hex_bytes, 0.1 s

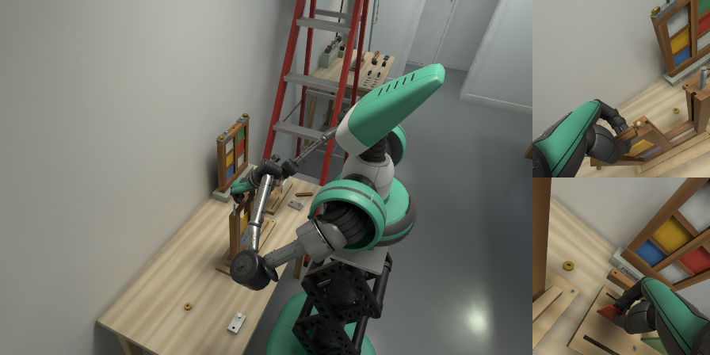R 52 1087 1236, 0 100 0, -91 0 41, 2, tips 15 37 126, 24 53 126, 7 54 126, -10 40 66, -21 39 60. L -38 865 944, 2 100 2, 92 -1 -39, 13, tips 15 -31 124, 23 -59 125, 7 -59 125, -10 -43 56, -22 -42 51. Base. Camera 1158, 3 62 78, 100 -5 0

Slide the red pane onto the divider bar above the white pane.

800800800800800800FFF80C8587CE8027D17F28017D57E58008007F380D8007F38007F680E800800800FFB800800800800800800800800800800800800800800800800800800
